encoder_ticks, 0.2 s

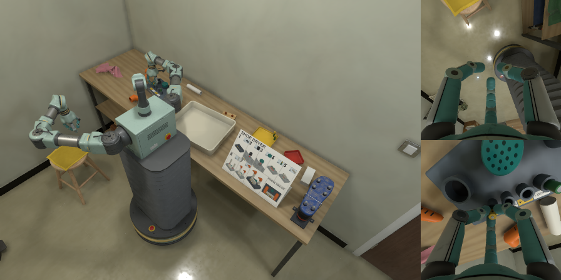R joints 82 52 -82 56 -129 106 38, 574 -494 94, 1 0 -100, -39 92 0, 7, tips 0 -9 146, 12 7 146, -10 6 146. L joints 89 42 -88 94 -122 108 -59, 525 221 136, -2 -7 -100, 22 -97 6, 26, tips 0 21 146, 18 -10 147, -18 -10 147. Torso joints 347. Base. Camera -881 590 1429, 40 -52 -75, -76 -65 5
2983,2638,1114,2690,583,3259,2475,7,0,-9,146,12,7,146,-10,6,146,3065,2525,1043,3120,662,3277,1371,26,0,21,146,18,-10,147,-18,-10,147,347,0,0,2048

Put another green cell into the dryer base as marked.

2985,2636,1112,2690,582,3261,2475,3,0,-10,146,13,7,146,-11,6,146,3065,2525,1043,3120,662,3277,1371,26,0,21,146,19,-11,147,-19,-11,147,347,0,0,2048
